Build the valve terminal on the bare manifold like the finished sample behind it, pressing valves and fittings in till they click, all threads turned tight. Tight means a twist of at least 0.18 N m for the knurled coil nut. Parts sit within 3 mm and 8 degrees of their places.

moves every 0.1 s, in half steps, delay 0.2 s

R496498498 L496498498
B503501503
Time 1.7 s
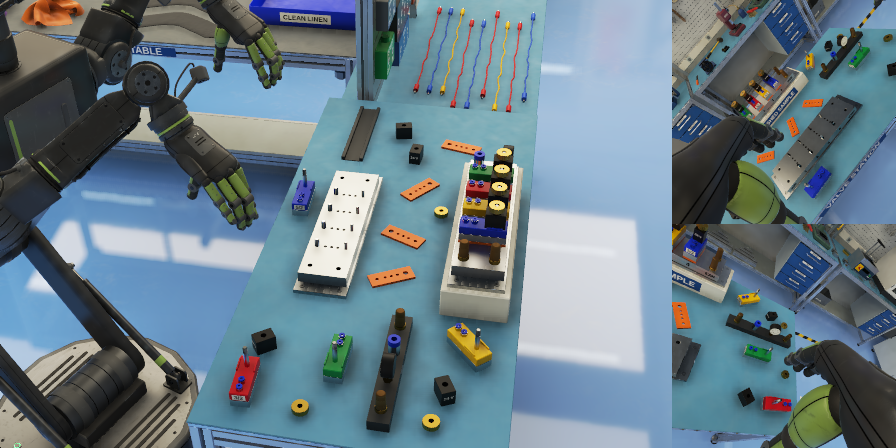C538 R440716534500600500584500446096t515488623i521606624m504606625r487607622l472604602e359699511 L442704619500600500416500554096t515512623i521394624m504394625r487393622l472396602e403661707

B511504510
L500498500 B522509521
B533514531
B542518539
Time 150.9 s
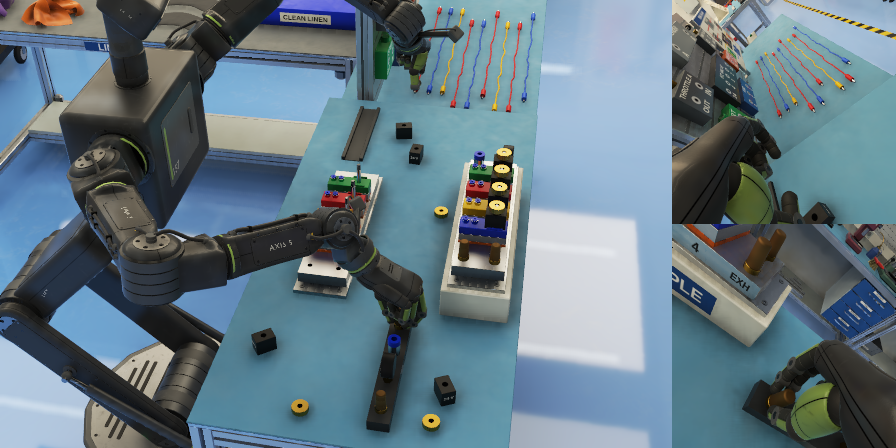C538 R510770523500600500597500478009t515535625i524559626m507559626r490540562l479540556e418712493 L531749687500600500477500403024t517480606i516426607m507456574r490460566l479461560e467688709

R489476513
R480474526r500501497l500501498
R464472549
R447474572e496480503
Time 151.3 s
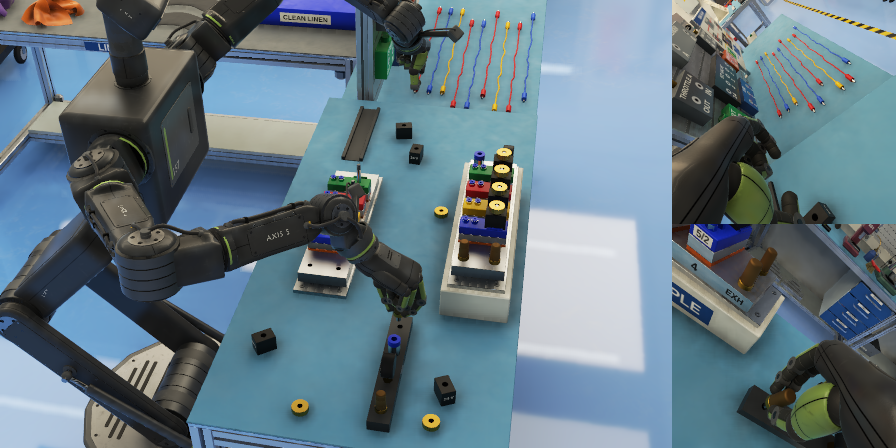C538 R509764525500600500597500478009t516534625i524559625m507559626r490540559l479540554e417710493 L531749688500600500477500403024t517480606i516426607m507456574r490460566l479461560e467688709

R438478585t501515495i498493497m499491496r500501498l500501498e503474508
R436486589499500502500t501517494i498492497m499490495
R436496589t501518494i498491497m499489495r499501499
R437502587t502519493r499502499
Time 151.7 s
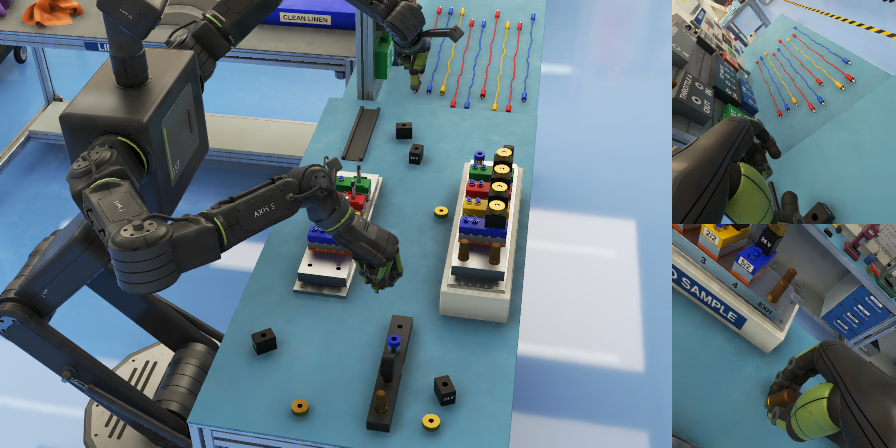C538 R497760541501600500597499478009t516534625i524559625m506559626r490541557l478541552e417705494 L531749688500600500477500403024t517480606i516426607m507456574r490460566l479461560e467688709

R450510569
R464516547
R479514525t501517494
R491508509t500513496i498493497m500491496
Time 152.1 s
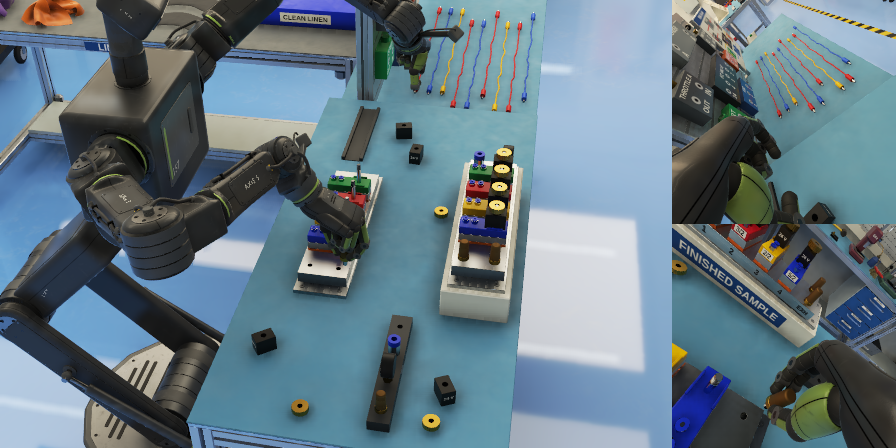C538 R486761558500600500597500478009t516535624i524559625m506559626r490543556l478541551e423704497 L531749688500600500477500403024t517480606i516426607m507456574r490460566l479461560e467688709

R497504501
hold
Ri499493498
hold
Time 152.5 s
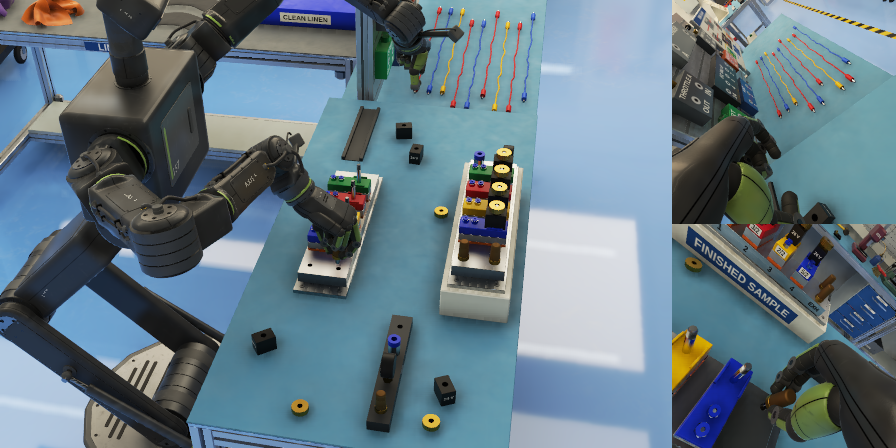C538 R484763560500600500597500478009t516534625i524559625m507559626r490543556l478541551e424704498 L531749688500600500477500403024t517480606i516426607m507456574r490460566l479461560e467688709

hold
R498502499498500499500
R498506499496500500500
R498508499494500499500
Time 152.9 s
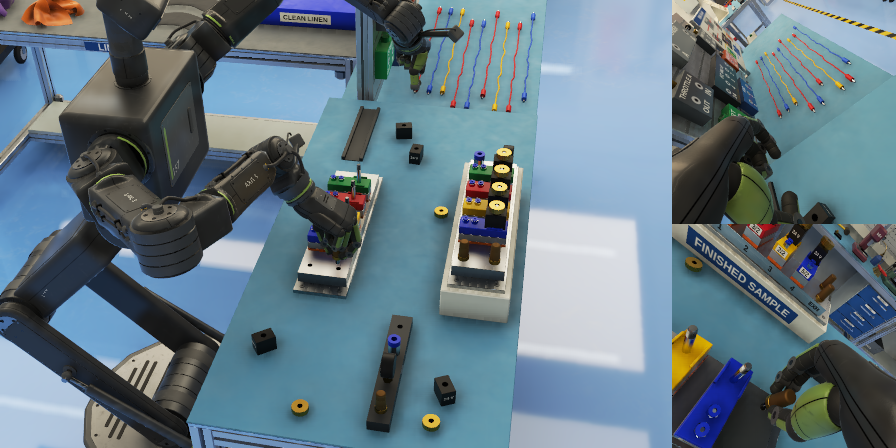C538 R484763560500600500597500478009t516534625i524559625m507559626r490543556l478541551e424704498 L531749688500600500477500403024t517480606i516426607m507456574r490460566l479461560e467688709

R500508500495502497500
R498508499e506496505
R498506499
R498504499
